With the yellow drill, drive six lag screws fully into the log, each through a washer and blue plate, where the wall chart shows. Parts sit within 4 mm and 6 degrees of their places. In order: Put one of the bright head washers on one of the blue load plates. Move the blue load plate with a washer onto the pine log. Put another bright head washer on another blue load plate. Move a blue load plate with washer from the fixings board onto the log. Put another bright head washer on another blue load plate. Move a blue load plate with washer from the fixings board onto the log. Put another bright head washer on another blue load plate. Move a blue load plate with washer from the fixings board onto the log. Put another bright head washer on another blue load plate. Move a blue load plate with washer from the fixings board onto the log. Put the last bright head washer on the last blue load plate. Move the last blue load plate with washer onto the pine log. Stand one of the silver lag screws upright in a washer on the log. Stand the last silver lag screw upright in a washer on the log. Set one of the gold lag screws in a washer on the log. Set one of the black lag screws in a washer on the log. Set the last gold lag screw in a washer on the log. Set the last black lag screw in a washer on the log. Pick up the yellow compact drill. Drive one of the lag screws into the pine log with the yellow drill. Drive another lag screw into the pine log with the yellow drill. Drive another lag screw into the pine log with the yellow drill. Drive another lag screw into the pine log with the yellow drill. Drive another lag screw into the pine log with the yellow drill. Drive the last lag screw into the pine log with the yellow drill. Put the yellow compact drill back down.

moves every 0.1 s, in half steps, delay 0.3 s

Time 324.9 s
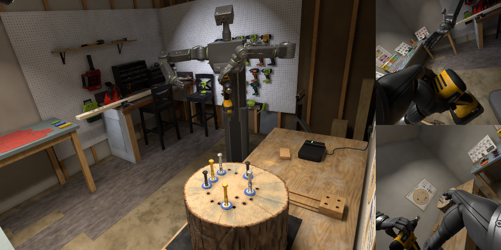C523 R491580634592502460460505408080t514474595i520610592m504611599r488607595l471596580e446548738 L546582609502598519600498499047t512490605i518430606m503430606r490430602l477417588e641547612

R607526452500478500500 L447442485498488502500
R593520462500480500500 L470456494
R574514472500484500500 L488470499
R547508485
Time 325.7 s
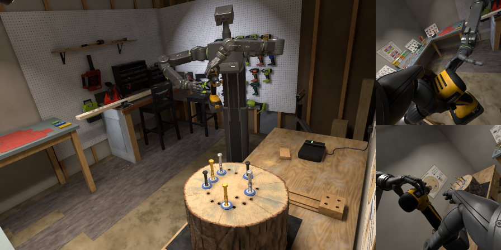C523 R516587622598501478478505402080t514474595i520610592m504611599r488607595l471596580e447554714 L530571604499598518600500509047t512490605i518430606m503430606r490430602l477417588e627540610

hold
hold
R506496504 L506486504
hold
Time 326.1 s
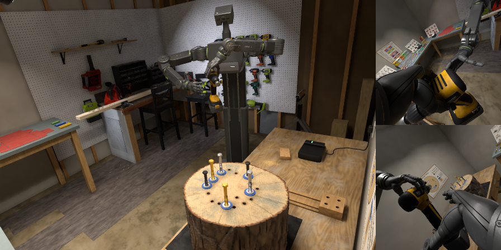C523 R516587622598501478478505402080t514474595i520610592m504611599r488607595l471596580e447554713 L530571604499598518600500509047t512490605i518430606m503430606r490430602l477417588e627540610

hold
hold
hold
R518498493
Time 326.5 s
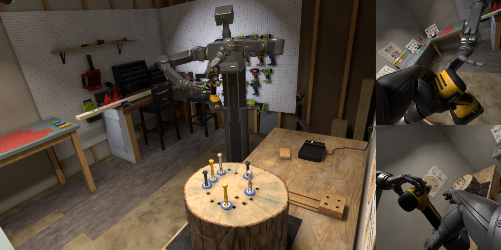C523 R516587622598501478478505402080t514474595i520610592m504611599r488607595l471596580e447554713 L530571604499598518600500509047t512490605i518430606m503430606r490430602l477417588e627540610

R535498482502500500500
R558498465504498500500
R573498454506498500500
R579500451506498500500e526532429
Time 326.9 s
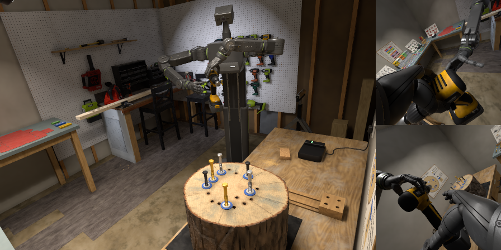C523 R518587621598501479478505402080t514474595i520610592m504611599r488607595l471596580e448555712 L530571605499598518600500509047t512490605i518430606m503430606r490430602l477417588e627540610

R577500455506500500500e530536434
R562500464e527532446
R550498475502500500500e525530457
R537500484
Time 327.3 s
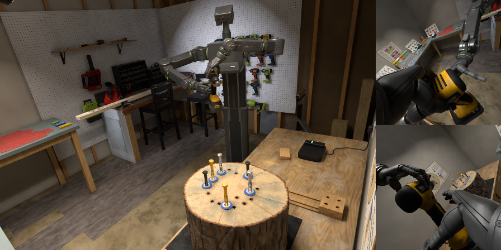C523 R528587614598502480480508402080t514474595i520610592m504611599r488607595l471596580e450559704 L530571604499598518600500509047t512490605i518430606m503430606r490430602l477417588e627540610

R529498488
R527498490
R525498491
R518498495
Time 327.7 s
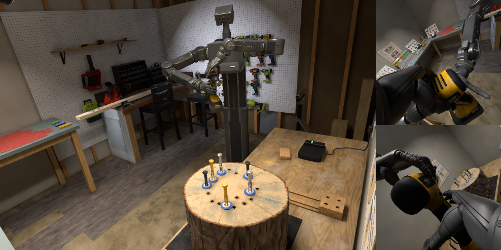C523 R536588608598502480480510402080t514474595i520610592m504611599r488607595l471596580e455565696 L530571604499598518600500509047t512490605i518430606m503430606r490430602l477417588e627540610

hold
Rt504500500 Lt504465490r500505500
hold
Rt504501501
